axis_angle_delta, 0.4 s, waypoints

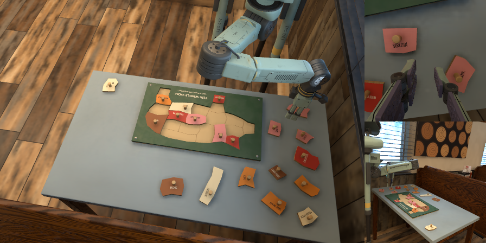R 475 195 83, 0 0 -100, -98 18 0, 28. Base. Camera 1176 -154 1069, -51 -8 -86, -16 99 0

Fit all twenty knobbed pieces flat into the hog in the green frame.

position: 0.0 0.0 0.0
base: 0.1 2.4 0.0
